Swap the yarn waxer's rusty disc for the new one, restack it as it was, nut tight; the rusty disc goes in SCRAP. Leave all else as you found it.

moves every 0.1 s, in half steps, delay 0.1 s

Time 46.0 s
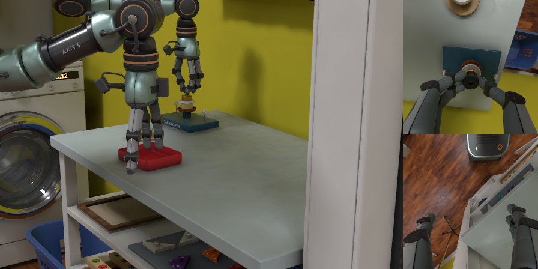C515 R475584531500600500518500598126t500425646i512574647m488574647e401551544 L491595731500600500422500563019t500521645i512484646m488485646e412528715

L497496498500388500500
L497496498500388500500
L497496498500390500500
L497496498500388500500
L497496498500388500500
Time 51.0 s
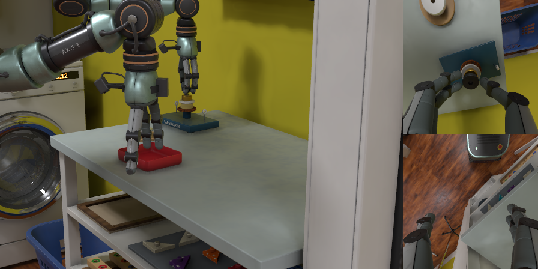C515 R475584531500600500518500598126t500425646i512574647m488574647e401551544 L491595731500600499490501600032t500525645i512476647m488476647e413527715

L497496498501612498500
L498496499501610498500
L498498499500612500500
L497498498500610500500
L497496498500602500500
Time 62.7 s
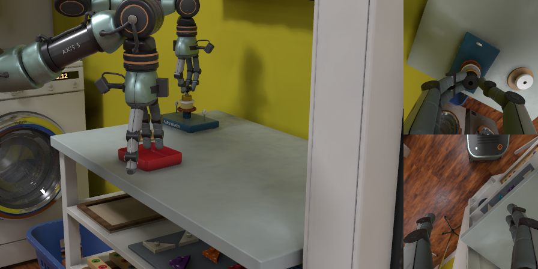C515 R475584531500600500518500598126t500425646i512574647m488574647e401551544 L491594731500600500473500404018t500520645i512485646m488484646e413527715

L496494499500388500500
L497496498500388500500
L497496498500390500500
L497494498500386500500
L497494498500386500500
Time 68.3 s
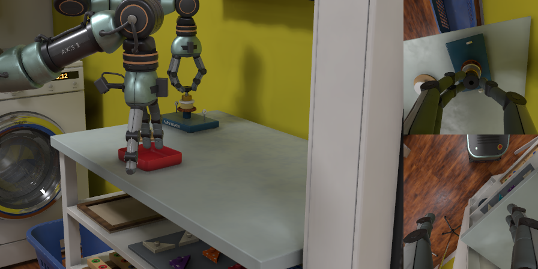C515 R475584531500600500518500598126t500425646i512574647m488574647e401551544 L490594731500600500593500536021t500521646i512483647m488484647e412527716

L498496499500456500500t500483493i500511495m500512495
L497496498500418500500t500484494i500512496
L496496499500398500500
L496494499500396500500
L497496498500394500500
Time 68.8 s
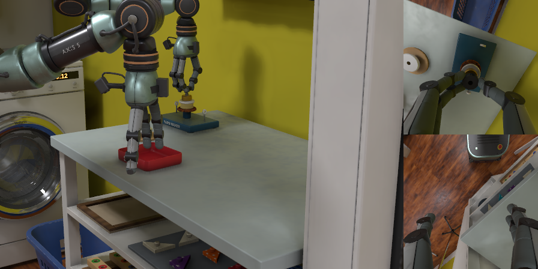C515 R475584531500600500518500598126t500425646i512574647m488574647e401551544 L491594731500600500548500588019t500520645i512483646m488484646e412527716

L497496498500392500500
L497494498500392500500
L497496498500394500500
L497496498500396500500
L497496498500394500500
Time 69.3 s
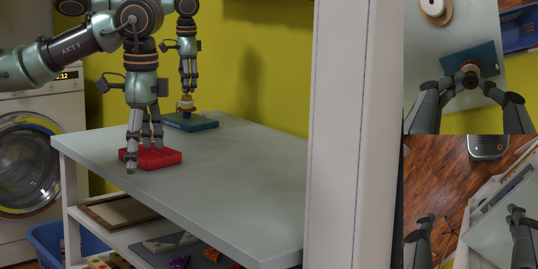C515 R475584531500600500518500598126t500425646i512574647m488574647e401551544 L491594731500600500445500584019t500520645i512483646m488484646e412527716

L497496498500394500500
L497496498500394500500
L497496498500396500500
L497496498500396500500
L498496499500396500500
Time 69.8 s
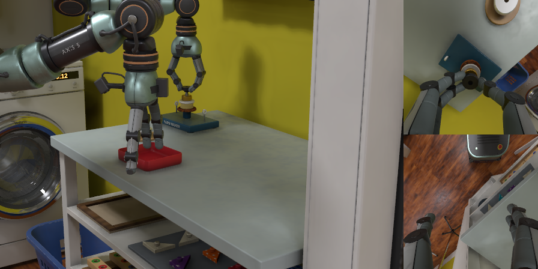C515 R475584531500600500518500598126t500425646i512574647m488574647e401551544 L490594731500600500401500511019t500520645i512483646m488484646e412527716

L498496499500394500500
L498496499500394500500
L498496499500396500500
L498496499502394501500
L498496499502396501500
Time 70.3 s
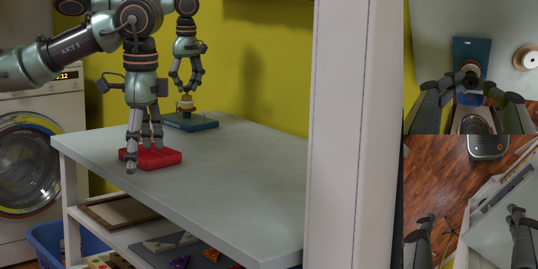C515 R475584531500600500518500598126t500425646i512574647m488574647e401551544 L490594731499600500444500417019t500520645i512483646m488485646e413527715

L498496499500396500500
L498496499501396498500
L498496499501392498500
L498496499500394500500
L498496499500394500500
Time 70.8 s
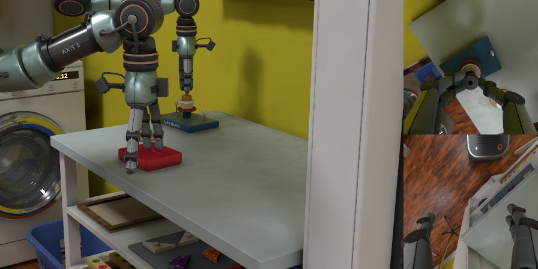C515 R475584531500600500518500598126t500425646i512574647m488574647e401551544 L491594731500600500537500407019t500520645i512483646m488485646e413527716

L498496499500394500500
L497496498500396500500
L496496499500404500500
L496498499500440500500
L498498499500478500500
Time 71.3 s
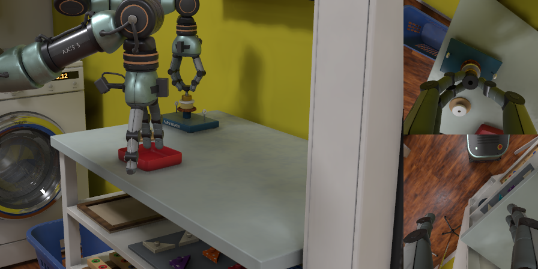C515 R475584531500600500518500598126t500425646i512574647m488574647e401551544 L491594731500600500590500457019t500520645i512483646m488485646e412527716

hold
hold
L496492499
L497488498
hold
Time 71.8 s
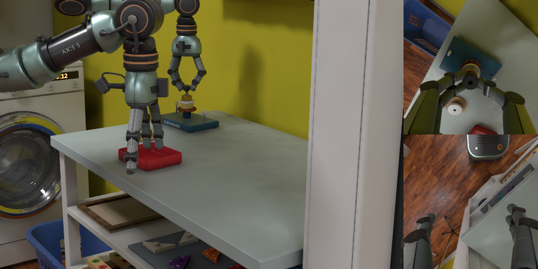C515 R475584531500600500518500598126t500425646i512574647m488574647e401551544 L491593731500600500591500459019t500519645i512483646m488484646e412527716

hold
Li500513495
hold
L497496498
L497490498
L498484499
L500478493
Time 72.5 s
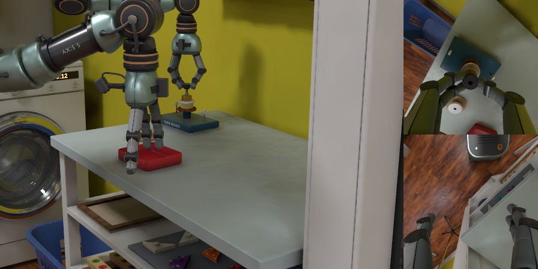C515 R475584531500600500518500598126t500425646i512574647m488574647e401551544 L491591730500600500591500458019t500519645i512483646m488485646e412526717

L505478479500504500500
L515490457500510500500
L526508435500516500500
L533526418500520500500
L536540410500520500500
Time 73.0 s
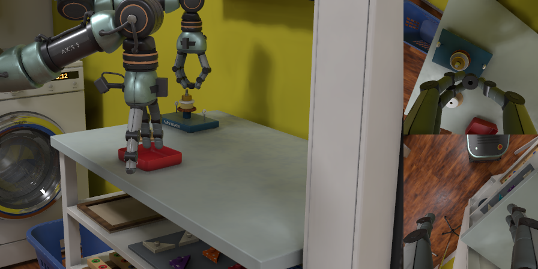C515 R475584531500600500518500598126t500425646i512574647m488574647e401551544 L496592718500600499586500449019t500519645i512483646m488485646e417532709

L535548408501522498500
L536550410501522498500
L536550410500522500500
L535548412500520500500
L534550416501520498500
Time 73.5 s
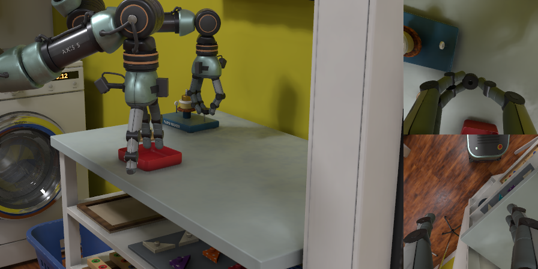C515 R475584531500600500518500598126t500425646i512574647m488574647e401551544 L507606694499600499574500433019t500519645i512483646m488485646e428540687

L528548429501518498500
L516542455
L504534483501504498500
L498528496
L496520499
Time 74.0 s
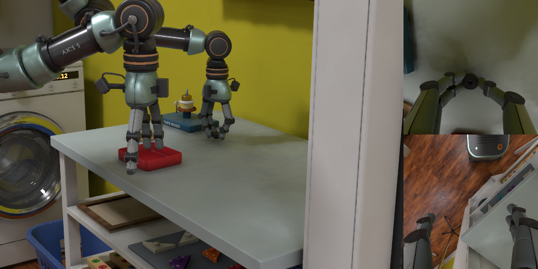C515 R475584531500600500518500598126t500425646i512574647m488574647e401551544 L511618683500600500568500426019t500519645i512483646m488485646e434540677

L498510499
hold
hold
L496496499
hold
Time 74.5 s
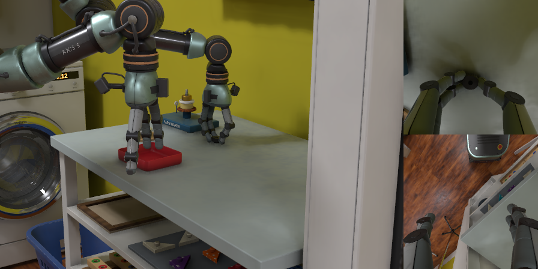C515 R475584531500600500518500598126t500425646i512574647m488574647e401551544 L511619683500600500568500426019t500519645i512483646m488485646e434540676

hold
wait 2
Lt500492498i500507498m500506499
Lt500501500i500501500m500501500
Lt500501500i500498500m500499500
Lt500502500i500497500m500497500
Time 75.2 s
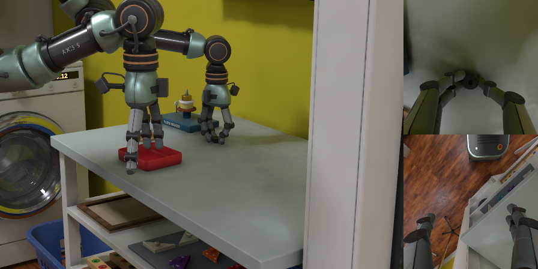C515 R475584531500600500518500598126t500425646i512574647m488574647e401551544 L511619683500600500568500426022t500522646i512482647m488484647e434540676

Lt500503500i500496500m500496500
L498494499t500508500i500491500m500489500
L497478500t500510500i500489500m500487500
L495460504500502500500
L488456521500512500500
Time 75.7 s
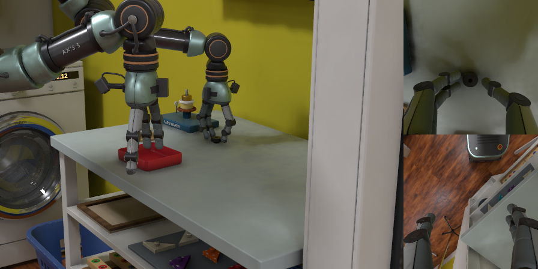C515 R475584531500600500518500598126t500425646i512574647m488574647e401551544 L511615684500600500567500426043t500531646i512471647m488471647e433541678

L481458538500522500500
R497498500 L472452558500532500500i500499500
L465446575500540500500
L462444583499546502500
L460442585499548502500
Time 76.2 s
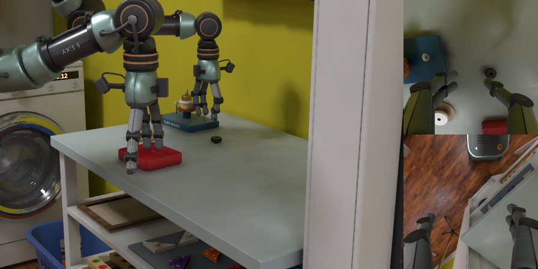C515 R475584531500600500518500598126t500425646i512574647m488574647e401551544 L503601703500600500537500407047t500533646i512469647m488469647e424539693

L460442585500546500500
L460444585500546500500
L460454585500546500500
L461466580500546500500
L467484568500540500500
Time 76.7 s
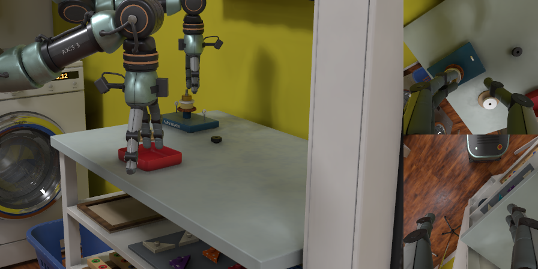C515 R475584531500600500518500598126t500425646i512574647m488574647e401551544 L493589725500600501495501400047t500533646i512469647m488469647e414529714

L476498552500528500500
L485504529499516502500
L494502505
L497500498
L497500498
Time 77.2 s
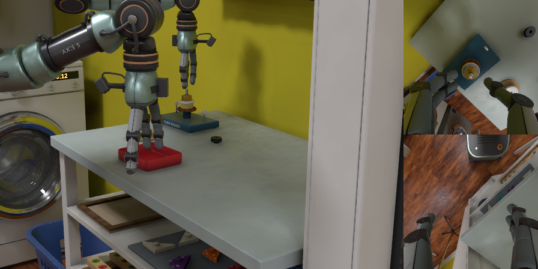C515 R475584531500600500518500598126t500425646i512574647m488574647e401551544 L491590731499600500484500401047t500533646i512469647m488469647e412526717

hold
hold
hold
hold
L497510498t500496500i500504500m500505500
L498524496t500495500i500505500
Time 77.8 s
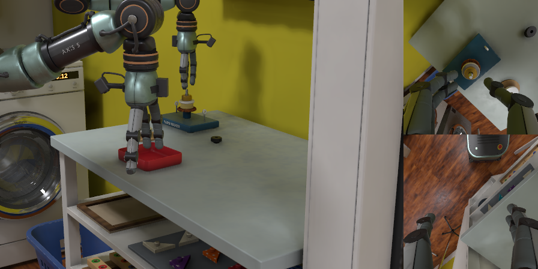C515 R475584531500600500518500598126t500425646i512574647m488574647e401551544 L490593731499600500485500401043t500531646i512470647m488471647e412526716

L498534496t500495500i500505500m500506500
L498534499501500498500t500495500i500505500m500506500
L497524498t500495500i500505500m500506500
L497512498t500495500i500505500m500506500
L497504498t500495500i500505500m500506500
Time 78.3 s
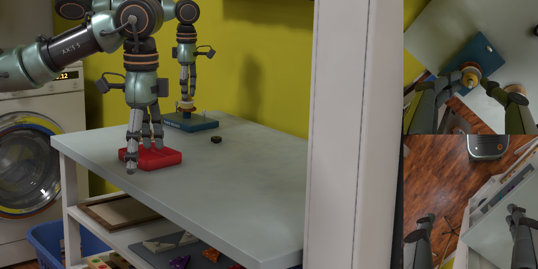C515 R475584531500600500518500598126t500425646i512574647m488574647e401551544 L490600730500600500485500401029t500524646i512477647m488478647e413530713

Lt500495500i500505500m500506500
Lt500495500i500505500m500506500
Lt500500499i500505500m500501500
Lt500496498i500502499m500504498
Lt500491497i500506498m500508497
Lt500485495i500509497m500511496
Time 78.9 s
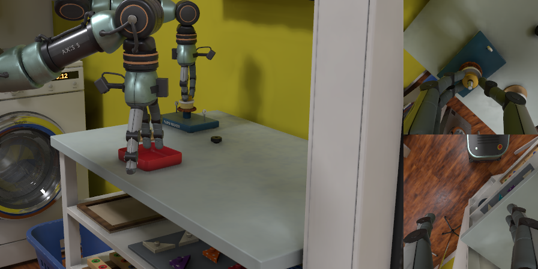C515 R475584531500600500518500598126t500425646i512574647m488574647e401551544 L490600730500600500485500401022t500521645i512482647m488483647e413530713

Lt500484494i500510496m500511496
L498494499t500485495
L498482499t500486495m500512496
L497468498
L497456498
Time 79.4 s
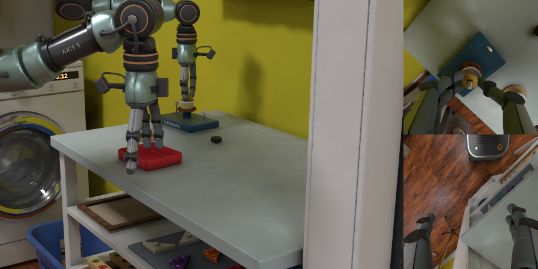C515 R475584531500600500518500598126t500425646i512574647m488574647e401551544 L491597730500600500485500401020t500520645i512482646m488483647e413529714

L498452499
L500460493500504500500
L505470482500510500500
L515488461500520500500
L526506442500528500500
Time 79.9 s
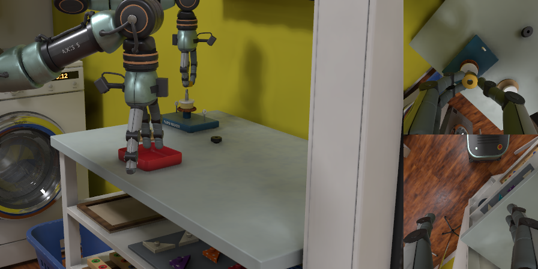C515 R475584531500600500518500598126t500425646i512574647m488574647e401551544 L492589728500600500479500402020t500520645i512482646m488483647e413527715

L533526428500536500500
L536542420500540500500
L534556424500538500500
L532566427500538500500
L524570441501532498500
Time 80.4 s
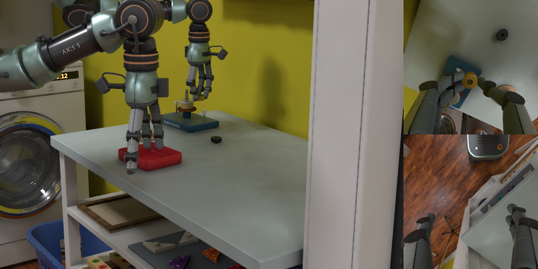C515 R475584531500600500518500598126t500425646i512574647m488574647e401551544 L502602707499600500445499416020t500520645i512482646m488483647e423538697

L518572454501524498500
L509560472501514498500
L504546488
L500530497
L498518499
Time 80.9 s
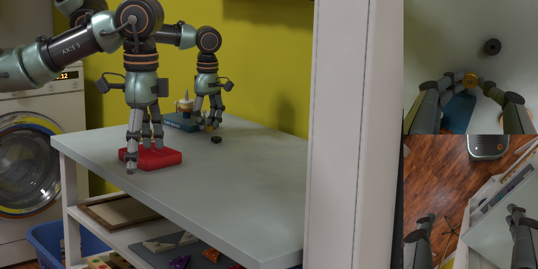C515 R475584531500600500518500598126t500425646i512574647m488574647e401551544 L505618700500600500435500424020t500520645i512482646m488483647e429540687

L498506499
L496500499500500500500
hold
hold
Lt500490496i500508497m500509497
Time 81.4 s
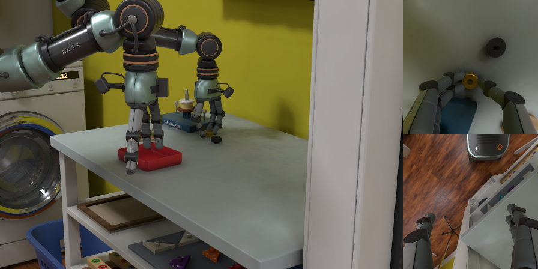C515 R475584531500600500518500598126t500425646i512574647m488574647e401551544 L505619700500600500435500424020t500520645i512482646m488483647e429539687

Lt500496499i500503499m500503499
Lt500501500i500499500m500499500
Lt500502500i500498500m500498500
Lt500503500i500497500m500497500
L498494499t500504500i500496500m500496500
L498476499t500512500i500488500m500487500
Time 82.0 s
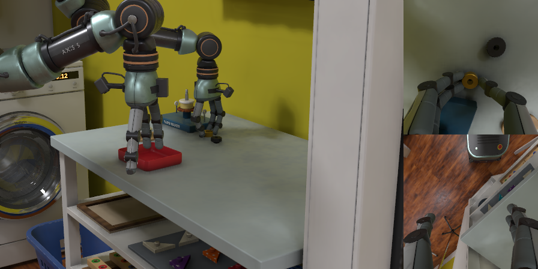C515 R475584531500600500518500598126t500425646i512574647m488574647e401551544 L505619700500600500435500424026t500523645i512479646m488480647e429539687

L496454502t500517500i500482500m500481500
L490438515
L483430527
L476430542
L471436553
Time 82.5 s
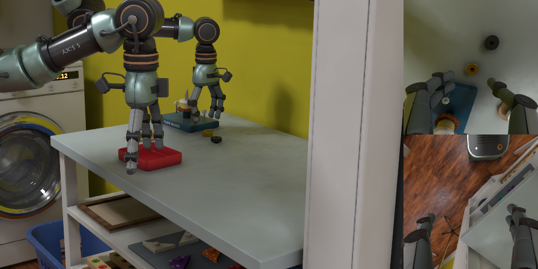C515 R475584531500600500518500598126t500425646i512574647m488574647e401551544 L503606705500600501435501424061t500540645i512462646m488462647e423538696

L466444566
L461456573
L458460578
L462464571
L471472555
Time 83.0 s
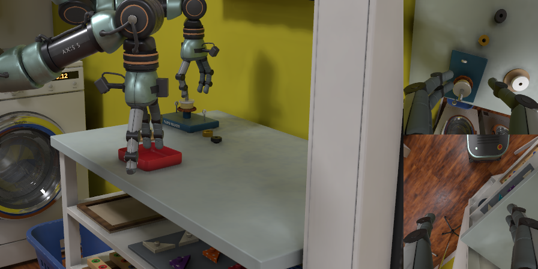C515 R475584531500600500518500598126t500425646i512574647m488574647e401551544 L493592726500600500435500424062t500540645i512461646m488461647e414529714

L480480535
L490492515
hold
L497502498
hold
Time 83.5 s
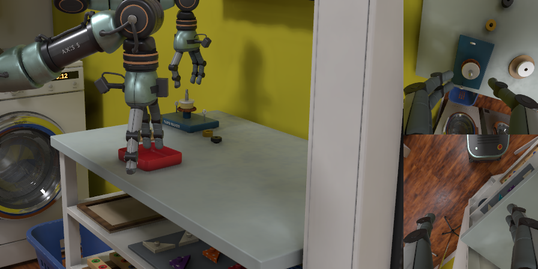C515 R475584531500600500518500598126t500425646i512574647m488574647e401551544 L491590731500600500435500424063t500540645i512461646m488461647e412526717

hold
hold
hold
L497516498t500496500i500504500m500504500
L497538498t500495500i500505500m500505500
L497550498t500495500i500505500m500505500
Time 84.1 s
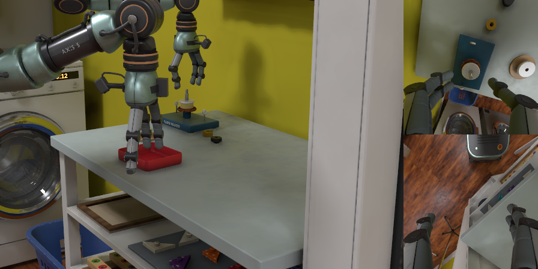C515 R475584531500600500518500598126t500425646i512574647m488574647e401551544 L490593731500600500435500424060t500539645i512462646m488462647e412528715

L497550498t500495500i500505500m500505500
L497536498t500495500i500505500m500505500
L497518498t500495500i500505500m500505500
L498506499t500495500i500505500m500505500
Lt500495500i500505500m500506500
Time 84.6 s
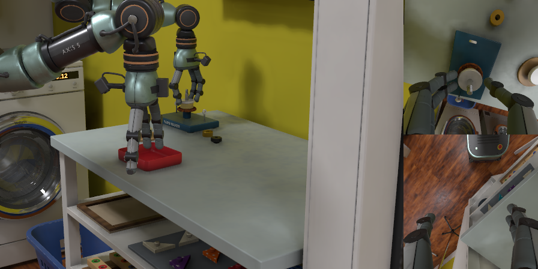C515 R475584531500600500518500598126t500425646i512574647m488574647e401551544 L490604730500600500435500424044t500531646i512470646m488470647e414531712

Lt500495500i500505500m500506500
Lt500495500i500505500m500506500
Lt500499500i500501500m500501500
Lt500494498i500503499m500505498
Lt500488496i500507498m500509497
Lt500484495i500511497m500512496
